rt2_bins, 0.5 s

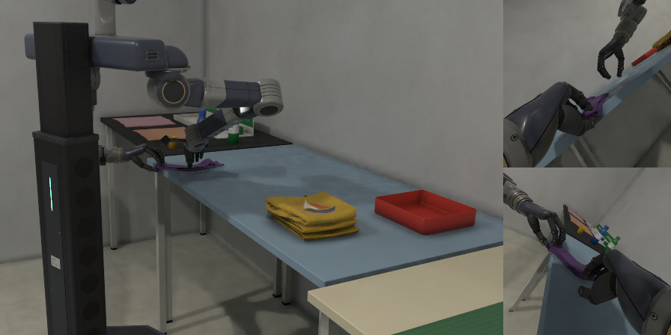R 419 52 48, 28 32 -91, 61 67 42, 20, tips 15 29 124, 21 64 125, 4 65 125, -13 65 122, -28 67 109. L 411 223 7, 49 -63 -61, -37 48 -80, 20, tips 15 -32 124, 21 -60 126, 4 -72 126, -12 -60 122, -28 -61 109. Base. Camera -1016 -1417 564, 75 61 -25, 64 -77 2

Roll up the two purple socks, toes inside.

0 128 128 128 128 128 128 201 128 128 128 128 128 128 128 128 128 128 128 128 128 128 128 128 128 129 128 128 128 255 127 123 128 128 136 128 128 128 128 128 136 128 128 136 128 128 128 128
